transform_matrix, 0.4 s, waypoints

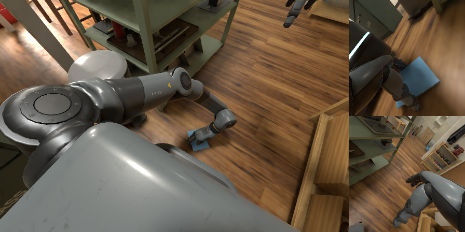R 617 -35 589, 0 0 -100, 100 0 0, 96, tips 17 -13 122, 29 106 123, 6 107 125, -18 107 121. L 383 26 21, -12 -8 -99, 70 -71 -2, 96, tips 16 13 122, 29 -106 123, 6 -107 125, -13 -40 67. Base. Head 30 62. Camera 106 32 762, 41 24 -88, 50 -87 0
right matrix: 0.000 1.000 0.002 0.617 1.000 0.000 -0.001 -0.035 -0.001 0.002 -1.000 0.589; gripper: 0.096; thumb: 0.017 -0.013 0.122; index: 0.029 0.106 0.123; middle: 0.006 0.107 0.125; ring: -0.018 0.107 0.121
left matrix: 0.703 0.701 -0.118 0.383 0.697 -0.712 -0.082 0.026 -0.141 -0.025 -0.990 0.021; gripper: 0.096; thumb: 0.016 0.013 0.122; index: 0.029 -0.106 0.123; middle: 0.006 -0.107 0.125; ring: -0.013 -0.040 0.067
base: 0.000 0.000 0.000
head: 0.525 1.081

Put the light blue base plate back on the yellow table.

right matrix: 0.000 1.000 0.003 0.617 1.000 0.000 -0.001 -0.035 -0.001 0.003 -1.000 0.589; index: 0.029 0.106 0.124
left matrix: 0.703 0.701 -0.118 0.383 0.697 -0.713 -0.082 0.026 -0.141 -0.025 -0.990 0.017; index: 0.029 -0.106 0.124
